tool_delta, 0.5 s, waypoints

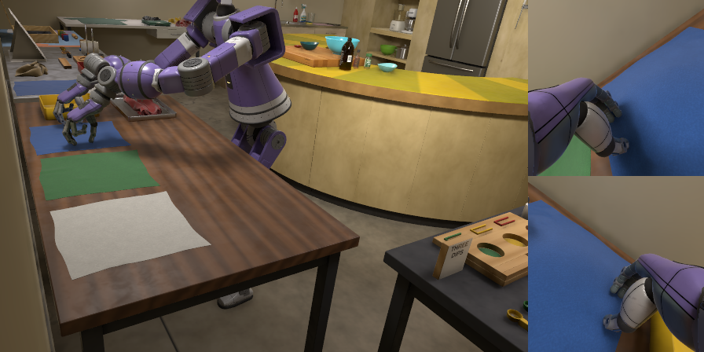R -660 508 1478, 0 100 0, -86 0 -51, 37, tips 15 21 124, 23 73 125, 7 72 125, -10 40 66. L -552 507 1297, -1 100 0, 86 0 52, 36, tips 15 -21 124, 24 -73 125, 6 -72 125, -10 -40 66. Base. Camera 1409, 3 41 91, 100 -8 0

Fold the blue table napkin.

R500499504500500500501t500500500i500500500m500500500r500500500 L500501504500500500501t500501500m500500500r500500500
